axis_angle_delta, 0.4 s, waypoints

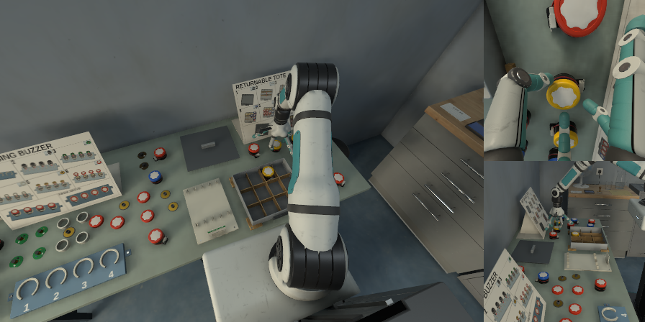R 622 -231 846, -1 0 -100, 60 -80 0, 61, tips 0 -39 147, 109 -35 133, 23 31 147, -23 31 146, -113 -37 129. Base. Camera 12 161 1687, 54 -19 -82, -33 -95 0

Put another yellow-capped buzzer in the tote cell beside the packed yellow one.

position: 0.0 0.0 -0.2; rotation: -0.35 -0.93 -0.06 0.1; gripper: 5.2; thumb: 0.0 0.6 0.0; index: 0.4 -0.1 -0.4; middle: -0.4 -0.4 0.0; ring: 0.3 -0.4 0.0; little: 0.0 0.0 0.0
base: 0.0 0.0 0.0
